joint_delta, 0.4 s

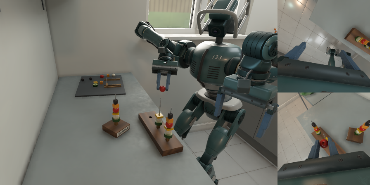R joints 122 24 -105 109 -98 46 53, 484 49 209, 52 48 -70, 68 -73 0, 27. L joints 122 50 -107 70 -74 105 -161, 512 381 232, 0 0 -100, 0 -100 0, 110. Torso joints 274. Base. Camera 989 547 508, -55 -72 -42, -80 59 3

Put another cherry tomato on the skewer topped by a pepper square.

R487476502461506497483498 B500500500
